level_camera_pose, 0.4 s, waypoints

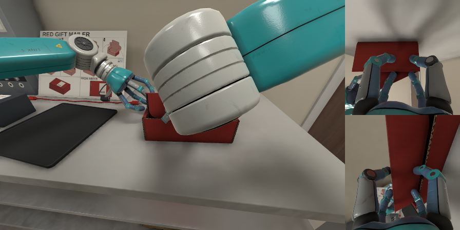R 26 141 289, 3 51 86, -72 61 -34, 63, tips 0 -38 123, 38 0 123, 0 38 123, -39 0 123. L -85 185 395, 76 64 -4, -42 54 73, 44, tips 0 29 123, 29 0 123, 0 -29 123, -28 0 123. Base. Head 6 32. Camera 1055, 0 52 85, 100 0 0
R507535322503551586428561466063t500500500i500500500m500500500r500500500 L479546349576564496458554573044t500500500i500500500m500500500r500500500 B500500500 E500500

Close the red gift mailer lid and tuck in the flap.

R507537321503573568428549450062t500501500m500501500r502500500 L478548348574567497456552573029m500507500r501500501
